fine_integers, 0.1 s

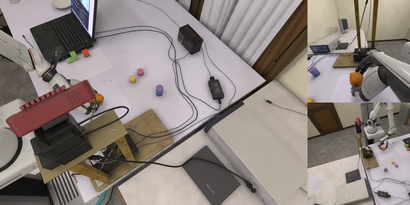R 445 55 105, 60 -16 -78, -26 -97 0, 51, tips 21 31 176, 34 103 178, 9 103 178, -15 61 79, -31 59 72. Camera 441 -441 860, 26 39 -89, 83 -55 0
44545,5539,10460,28622,-3723,9982,5123,2122,3067,17645,3351,10296,17801,933,10345,17762,-1460,6126,7944,-3120,5948,7235

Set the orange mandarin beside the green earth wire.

42820,6614,8300,28713,-3736,9836,3646,2237,4441,17373,3326,9556,17617,917,9802,17633,-1496,6177,7902,-3052,5938,7236
